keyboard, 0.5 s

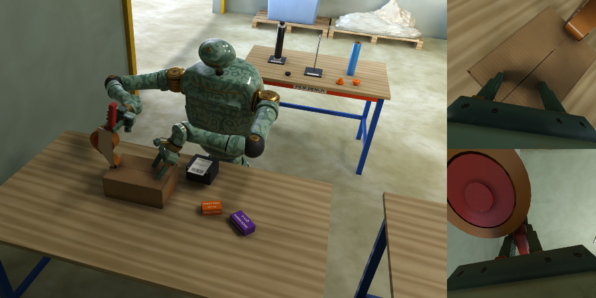R -414 847 1347, -26 1 -97, 95 19 -25, 22. L -233 1029 1317, -52 83 -18, -33 0 94, 75. Base. Camera 1149, 3 57 82, 100 -5 0

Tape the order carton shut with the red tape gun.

R> d6 f3 s2 j1 x21 L> d3 r9 s2 x1
